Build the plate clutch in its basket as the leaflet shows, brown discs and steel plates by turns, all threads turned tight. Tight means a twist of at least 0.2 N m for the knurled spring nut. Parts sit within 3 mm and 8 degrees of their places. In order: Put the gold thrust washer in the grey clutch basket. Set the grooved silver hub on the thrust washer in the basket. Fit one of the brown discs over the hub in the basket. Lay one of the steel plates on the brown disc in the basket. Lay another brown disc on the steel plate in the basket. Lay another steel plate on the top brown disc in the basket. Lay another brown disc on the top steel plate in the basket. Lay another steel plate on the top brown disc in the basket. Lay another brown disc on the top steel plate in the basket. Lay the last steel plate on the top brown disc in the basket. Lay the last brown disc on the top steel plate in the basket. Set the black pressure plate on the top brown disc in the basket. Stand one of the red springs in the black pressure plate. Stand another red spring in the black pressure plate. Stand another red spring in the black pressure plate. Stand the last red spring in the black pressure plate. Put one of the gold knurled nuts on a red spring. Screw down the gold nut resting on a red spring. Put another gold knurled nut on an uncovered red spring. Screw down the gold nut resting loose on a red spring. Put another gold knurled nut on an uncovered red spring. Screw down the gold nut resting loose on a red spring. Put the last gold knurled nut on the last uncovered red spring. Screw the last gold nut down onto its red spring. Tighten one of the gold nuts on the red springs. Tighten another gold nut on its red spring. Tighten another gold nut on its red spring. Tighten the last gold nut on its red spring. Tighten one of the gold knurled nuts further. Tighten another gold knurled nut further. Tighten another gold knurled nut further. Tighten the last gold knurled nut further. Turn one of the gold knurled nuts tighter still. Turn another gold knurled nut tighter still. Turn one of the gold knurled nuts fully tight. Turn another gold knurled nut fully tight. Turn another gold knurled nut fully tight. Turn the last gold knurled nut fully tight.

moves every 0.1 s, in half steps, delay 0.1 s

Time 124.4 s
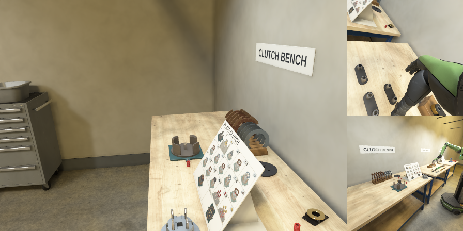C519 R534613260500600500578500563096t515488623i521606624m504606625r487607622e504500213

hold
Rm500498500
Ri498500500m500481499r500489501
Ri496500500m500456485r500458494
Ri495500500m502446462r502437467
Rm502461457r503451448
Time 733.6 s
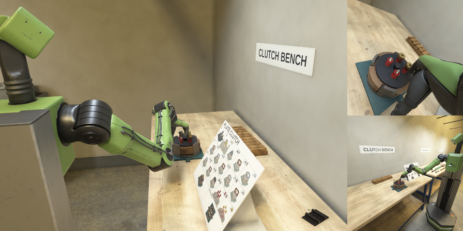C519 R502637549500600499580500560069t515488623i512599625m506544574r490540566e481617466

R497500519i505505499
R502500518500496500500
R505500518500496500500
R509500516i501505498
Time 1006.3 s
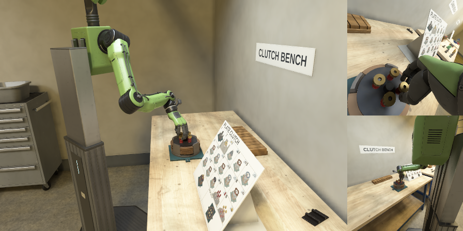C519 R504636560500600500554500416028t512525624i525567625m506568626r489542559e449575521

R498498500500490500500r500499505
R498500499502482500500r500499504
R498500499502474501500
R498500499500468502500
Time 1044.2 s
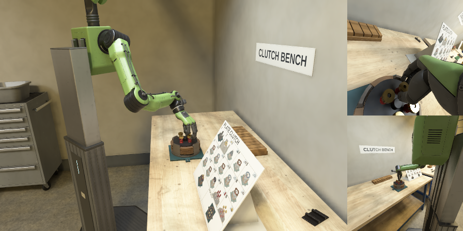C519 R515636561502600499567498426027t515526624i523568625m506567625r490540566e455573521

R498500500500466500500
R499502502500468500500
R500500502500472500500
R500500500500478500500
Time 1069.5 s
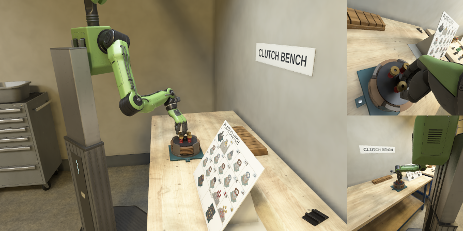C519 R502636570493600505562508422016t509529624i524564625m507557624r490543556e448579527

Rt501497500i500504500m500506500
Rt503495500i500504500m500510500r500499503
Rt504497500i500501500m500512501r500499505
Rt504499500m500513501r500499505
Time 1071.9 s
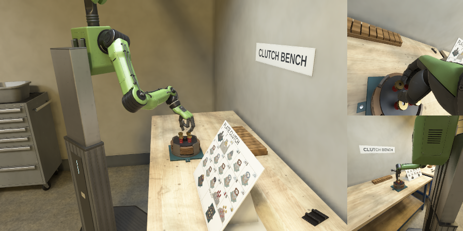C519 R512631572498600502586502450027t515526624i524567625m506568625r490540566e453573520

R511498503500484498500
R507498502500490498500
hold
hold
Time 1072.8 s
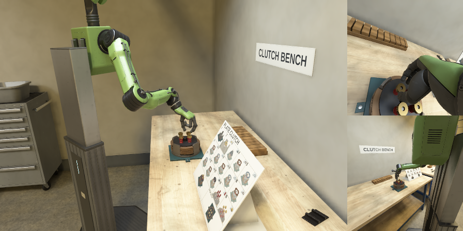C519 R514632572499600501591502459027t515526624i524567625m506568625r490540566e454571519

R500522498500500502500
R500512500500500502500
R500504502
hold
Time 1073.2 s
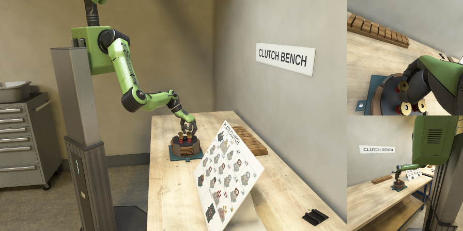C519 R514636572497600502591503459027t515526624i524567625m506568625r490540566e453572520

R500500500t500504500i500497500m501496500
Rt500508500i500493500m501493500
Rt501509498i500496499m500496499r500500499
Rt502519493i499491497m499492496r500500497
Rt503530487i498486494m499488493
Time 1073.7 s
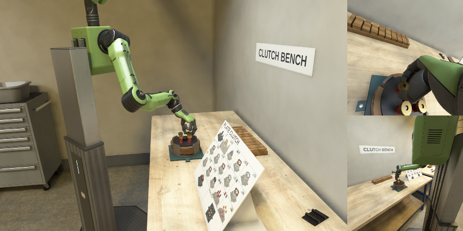C519 R514636572497600502591503459020t515529625i524565626m507564625r490540565e453572520

Rm499488494r500500497
R500498500500502500500t504532486i497484494m500486494r500500497
R500498500500508500500t505534484i497483494m500485493
R500498500500516502500r500500497
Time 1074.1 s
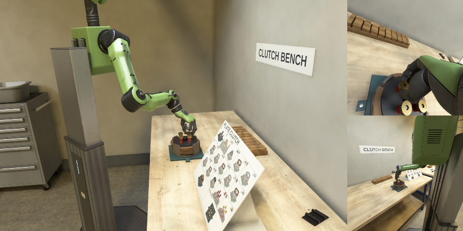C519 R514636572497600502591503459017t515532624i524563624m506563624r490540561e453572520

R500498500500522502500
R500498500500524502500r500501497
R500498500500526502500
R500500500500524502500
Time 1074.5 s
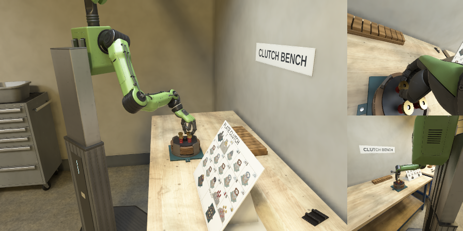C519 R514636572496600503584504447017t514531624i525563625m507563624r490541558e453575523

R500500500500522500500t507534484r500501499
R500498500500518500500
R500498500500510500500
hold
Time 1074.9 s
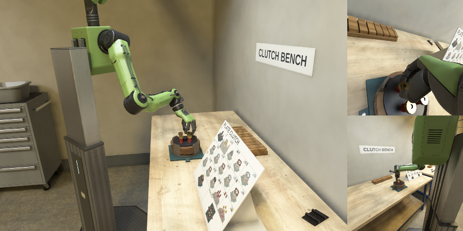C519 R514636572496600504575505434017t513531624i525562624m507563624r490542556e453578527

hold
R500498500500506500500
R500498500500512500500
R500498498500516500500t509535484i496484494m498485494r500501499
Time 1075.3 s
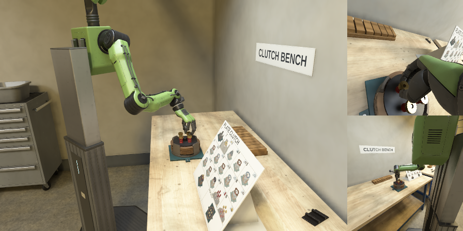C519 R514636572496600504572505431017t513531624i525562624m507563624r490542556e454578527

R500498498500518500500
R500498498500516500500
R500498498498512500500
hold
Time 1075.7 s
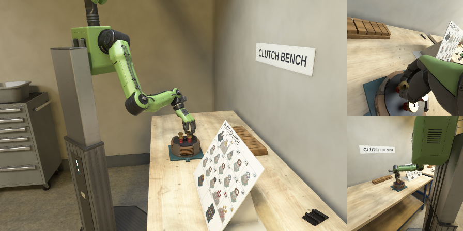C519 R514636572497600504565505424017t513531624i524563625m505563624r490543555e454579530

R498498499500504500500
hold
hold
R500500498500500500500
Rt511535483
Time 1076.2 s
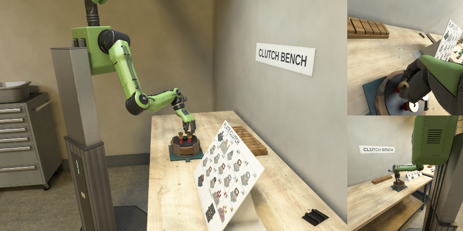C519 R514636572497600504563505423017t513531624i524562625m506563624r490543555e454580531

hold
hold
Rt509531487i497486495m500488495
Rt504514496i499494498m500495498
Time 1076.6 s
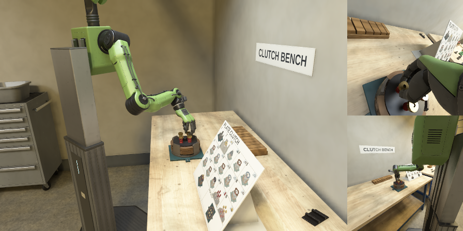C519 R514636572497600504564505423017t513530624i524563625m506563624r490543555e454580530

Rt500499500i500501500m500501500
Rt500498500i500502500m500502500
Rt500498500i500503500m500503500
Rt501498499i500503500m499504500
Ri500502500
Ri500499500m499504501
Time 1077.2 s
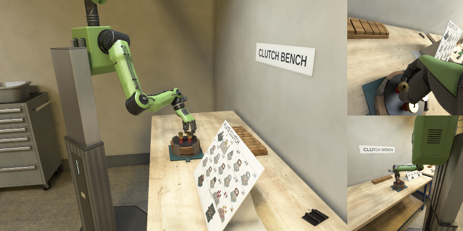C519 R514636572497600504563505423023t513527624i524566625m506564624r490543555e454580531

hold
Ri500499500m500504501
hold
Rm499504501
Rm499504501
hold
R495502497500494500500
R495502497500486500500
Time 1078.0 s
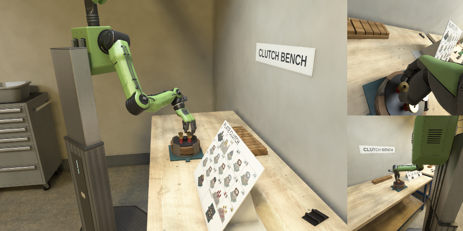C519 R514636572497600504563505423025t513526623i524565625m505567624r490543555e455580531

R495502495500478500500
R497502497500472500500m500504500
R497502497500468500500m500503500
R498500500500466498500m500501500
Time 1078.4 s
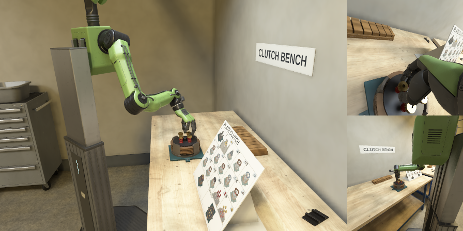C519 R514636572497600504573505432026t513526623i524565625m505569625r490543555e454578527

R498500500500466498500m500496500
R499500502500468498500m500495500
R498500500500476498500
R499500502500482498500
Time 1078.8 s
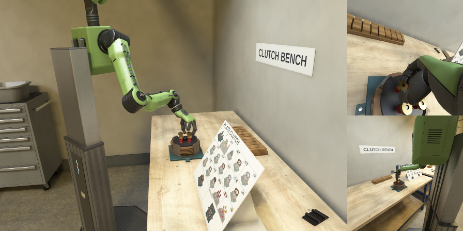C519 R514636571497600502587504452026t513526623i524566625m505567625r490543555e453573521

R499500502500490500500
Ri500499500
R498500500
Rt502504501i499501500m501496500r500497511
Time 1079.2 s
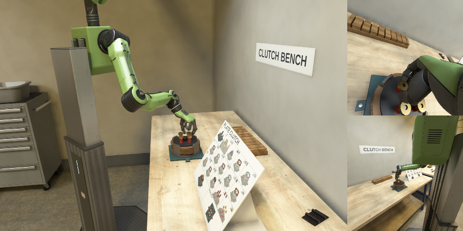C519 R514636572497600502591503459025t513526623i524566625m505566625r490543555e453572519

Rt502509501
Rt501509501m501496500
Rt501501500i500498500m500499500r500500502
Rt502512495i499491498m500493497r500500498
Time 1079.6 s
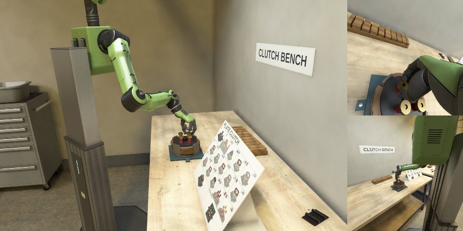C519 R513636572497600502591503459020t515531625i524568625m506564625r490540566e453572519

Rt503524489i498485496m499487494r500500497
R500500500500502500500t503528487i498484495m499486493r500500497
R500498500500510500500t503522491i498488496m500490495r500500497
R500498502500518502500t504524491i498486496m500490496r500500497
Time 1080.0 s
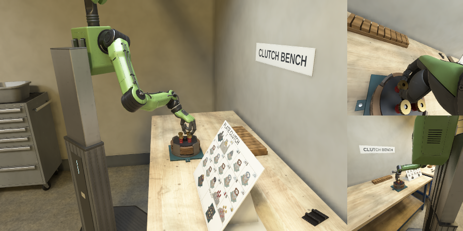C519 R513636571497600502591503458015t514532623i524565625m505560624r490540563e453572519

R500498502500524502500t504526490i498485496m500489496r500500497
R500498502500524502500t505530488i498484495m500487495r500500497
R500500500500524502500t507533485i497482494m500485493r500501497
R500500500500524502500t508535483i496482493m500484492
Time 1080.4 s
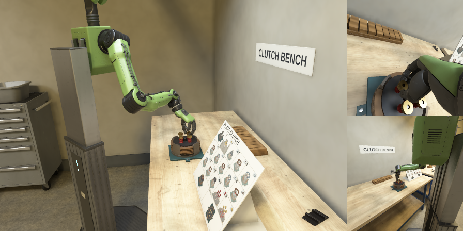C519 R514636571497600503583504444015t512532623i525564625m506560624r490540559e453575523

R500500502500522502500t509535483m499484492r500501498
R499500502500516502500t510535483r500501499
R499500502500508500500
Rt511535483r500501499
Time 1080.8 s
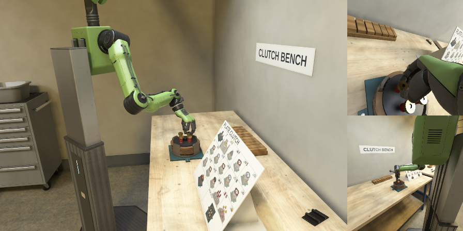C519 R514636572496600503574505433015t511532623i524564625m506560624r490542557e453577526

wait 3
Rt512535483i497482493r500501500
R499500502
R499500504
Rt513535483m499486493
hold
hold
R501500504500506500500
R503500505500512500500t513535482i496481492
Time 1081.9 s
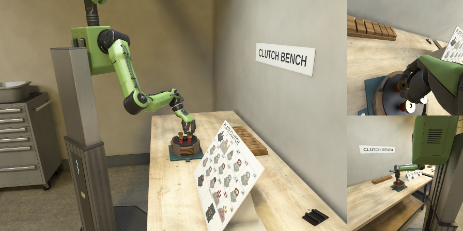C519 R513636572496600503575505434014t512532623i525564625m505559624r490543556e453577526

R503500505500518500500
R503500505500520500500
R503500505500520500500
R501500506500516500500t517536482i496482493
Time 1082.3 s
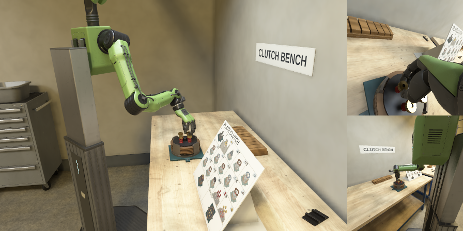C519 R514636572496600504568505427014t510532623i524563625m506560624r490543556e454579529

R501500504502512500500
hold
Rt519536482m499485493
hold
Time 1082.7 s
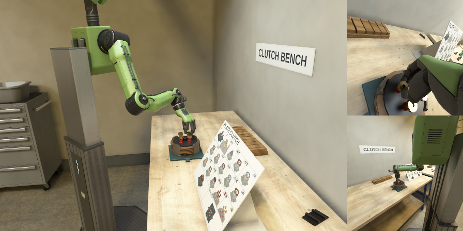C519 R514636572496600504564505424015t509532623i523563625m506560624r490543556e454580530

Rt520536481
hold
R500500502500500500500
hold
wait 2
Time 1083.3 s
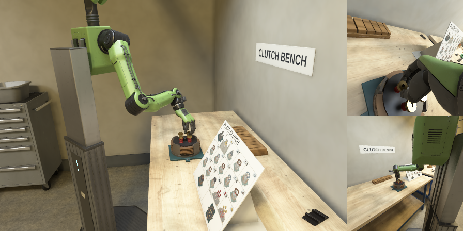C519 R514636571496600503566505425015t511532623i522563625m507559624r490543556e454579530

Rt515532485i498484494m498488494
Rt508514496i499493498m499495498
Rt500499500i500501500m500501500
R500500502t501498500i500502500m500502500
Rt501498500i500503500m500503500
Rt501497500i500504500m500505500
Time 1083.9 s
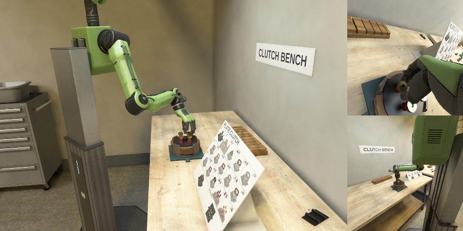C519 R514636571496600503565505424019t510529624i522566625m507560624r490543556e454579530

hold
Ri500499500m500504500
Ri500496500
hold
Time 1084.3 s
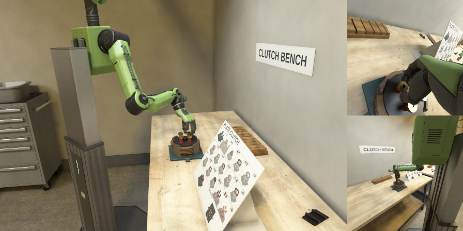C519 R514636572496600504565505424024t510527624i522568625m507564624r490543556e454579530

hold
R500480500500504498500
R498464500497502497500
R492470485497490495500
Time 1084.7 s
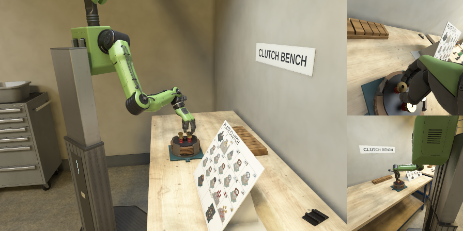C519 R514633572497600503563504423024t510526624i523565625m507566624r490543556e455579530

R484488467496480493500t502499500i500501500m500501500r500498504
R478498460497474495500t503499501i501502501m500501501r500497506
R475500465497472497500t503499501r500497507
R471500474498472500500t503500500r500499505
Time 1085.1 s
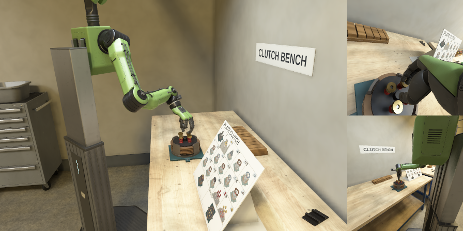C519 R511631565501600500574499433026t513526624i523566626m507567625r490541561e454573521

R468500481500472500500i500501500m499501500r500500504
R472500486500476502500
R477500491500484502500
R486500495500492502500
